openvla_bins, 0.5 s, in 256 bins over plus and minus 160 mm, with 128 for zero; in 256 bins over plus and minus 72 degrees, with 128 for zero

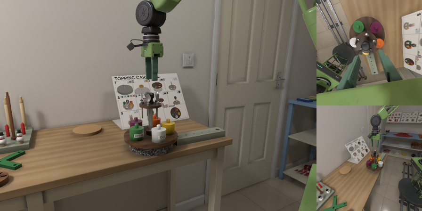R -27 -105 849, 0 97 23, -41 -21 88, 50. Base. Camera 376, 0 -97 -23

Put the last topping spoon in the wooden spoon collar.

173 120 91 128 128 128 123 128 128 128
